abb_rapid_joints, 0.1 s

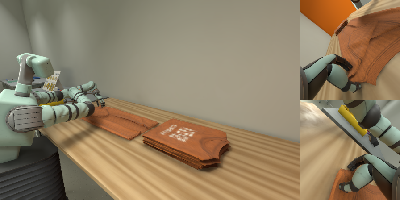R joints 104 0 -61 76 92 -79 30, 407 276 14, 0 -3 -100, 5 100 -3, 46, tips 12 10 104, 18 68 105, 3 69 105. L joints 68 68 -29 73 137 -96 -29, 627 317 14, 2 -6 -100, -29 95 -6, 45, tips 13 -11 104, 18 -68 105, 3 -68 105. Torso joints 92. Base. Camera 178 -1057 437, 57 78 -27, 80 -60 -4
T_ROB_R: MoveAbsJ [103.5,-0.4,-60.8,76.4,92.2,-79.5,30.3], vmax, fine, tool0;
T_ROB_R: g_MoveTo 45.6;
T_ROB_R: Set_thumb [12.2,10.0,104.5];
T_ROB_R: Set_index [17.9,67.7,105.4];
T_ROB_R: Set_middle [3.3,68.6,105.1];
T_ROB_L: MoveAbsJ [68.5,67.7,-29.3,73.4,136.6,-96.0,-28.6], vmax, fine, tool0;
T_ROB_L: g_MoveTo 44.8;
T_ROB_L: Set_thumb [12.8,-10.6,104.5];
T_ROB_L: Set_index [17.7,-67.5,105.5];
T_ROB_L: Set_middle [3.1,-68.4,104.8];
Set_torso [92.1];
Set_base [0.0,0.0,0.0];

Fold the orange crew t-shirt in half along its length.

T_ROB_R: MoveAbsJ [103.1,0.2,-61.0,77.3,92.1,-79.4,30.6], vmax, fine, tool0;
T_ROB_R: g_MoveTo 3.1;
T_ROB_R: Set_thumb [15.2,44.0,94.5];
T_ROB_R: Set_index [17.0,46.7,100.4];
T_ROB_R: Set_middle [3.3,56.6,102.1];
T_ROB_L: MoveAbsJ [68.7,67.5,-29.6,73.3,136.5,-96.1,-28.4], vmax, fine, tool0;
T_ROB_L: g_MoveTo 0.0;
T_ROB_L: Set_thumb [15.8,-46.6,93.5];
T_ROB_L: Set_index [16.7,-43.5,99.5];
T_ROB_L: Set_middle [4.1,-55.4,101.8];
